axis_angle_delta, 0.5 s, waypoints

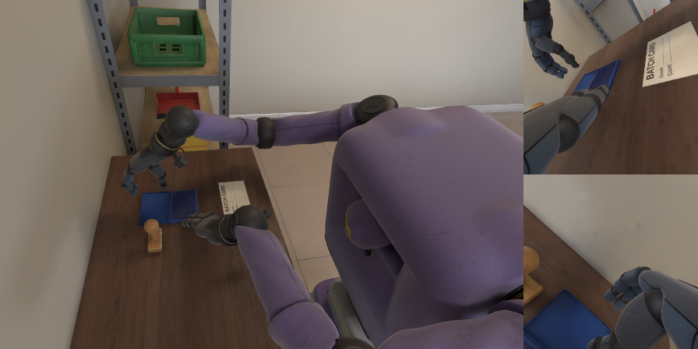R 669 -271 68, -1 -1 -100, 100 -1 -1, 50, tips 17 7 106, 26 73 107, 7 73 107. L 522 -128 -4, 2 -3 -100, -67 74 -3, 26, tips 51 -88 63, 26 -130 85, 7 -130 85. Camera 563 302 607, -23 -71 -66, -97 23 9

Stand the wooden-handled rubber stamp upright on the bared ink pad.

right position: -0.2 1.3 2.2; rotation: 0.04 0.07 1.00 1.4; gripper: 5.0; thumb: 0.0 0.0 0.0; index: 0.0 0.0 0.0; middle: 0.0 0.0 0.0
left position: -0.1 0.2 1.8; rotation: 0.83 0.56 -0.02 1.4; gripper: 2.2; index: 0.0 0.8 0.8; middle: 0.0 0.0 0.0
